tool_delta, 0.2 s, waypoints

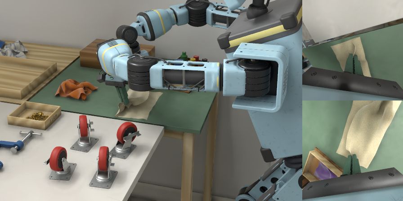R -30 835 1860, 29 95 -9, -91 24 -34, 2. L -92 842 1703, 28 96 -8, -66 25 70, 2. Base. Camera 1748, 0 44 90, 100 -1 0

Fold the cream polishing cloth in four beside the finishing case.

R506492515506504500498 L496493512506497500498 B500500500
